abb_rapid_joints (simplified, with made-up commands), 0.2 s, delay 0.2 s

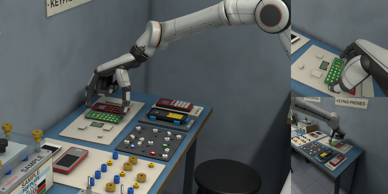R joints 9 35 80 29 44 -50, 797 10 51, -3 28 -96, 99 14 1, 69, tips 21 4 177, 22 128 178, 9 61 105, -14 57 94, -31 56 85. Torso joints 425. Base. Camera 42 1292 705, 40 -83 -38, -89 -45 5
MoveAbsJ [9.3,34.7,80.4,29.0,44.0,-50.3], v10, fine, tool0;
g_MoveTo 69.5;
Set_thumb [21.3,4.0,176.7];
Set_index [21.6,128.2,177.5];
Set_middle [9.0,61.5,105.3];
Set_ring [-14.0,57.2,93.6];
Set_little [-30.5,55.7,84.7];
Set_torso [425.0];
Set_base [0.0,0.0,0.0];

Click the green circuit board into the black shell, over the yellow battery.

MoveAbsJ [9.2,35.6,80.1,31.1,43.0,-51.5], v50, fine, tool0;
g_MoveTo 69.3;
Set_thumb [21.5,4.1,176.7];
Set_index [21.6,128.4,177.5];
Set_middle [9.0,61.5,105.0];
Set_ring [-14.1,57.4,93.6];
Set_little [-30.1,55.5,84.3];
Set_base [0.1,-0.1,0.0];
